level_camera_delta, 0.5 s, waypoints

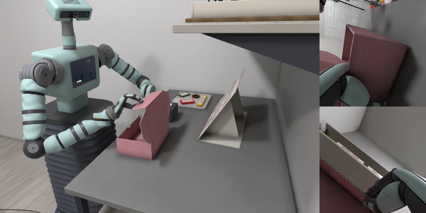R -94 358 903, 98 8 -17, 7 -100 -3, 0, tips 13 32 104, 18 42 105, 4 45 104. L -33 555 1040, 48 86 -16, 32 0 95, 26, tips 13 -20 105, 18 -59 106, 4 -59 106. Base. Camera 578, -1 39 92, 100 3 0

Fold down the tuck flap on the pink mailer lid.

R506521498496499488501t506536477i497473483m500486493 L501504500499501498501t500500500i500500500m500500500 B500500500
